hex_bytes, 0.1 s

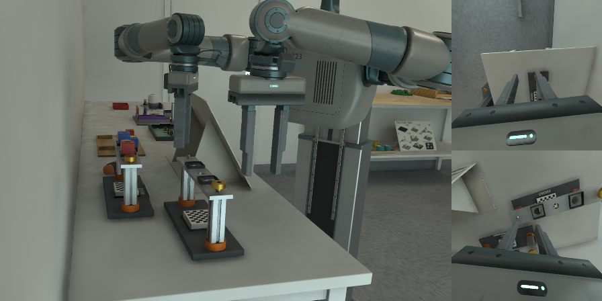R -93 238 1052, 0 100 -1, -11 -1 -99, 47. L 77 221 786, 0 100 0, -93 0 -36, 47. Base. Camera 427, 1 24 97, 100 -5 0

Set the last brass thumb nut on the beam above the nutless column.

7656F98328048137D2A227808377FA802800725A1B800800800
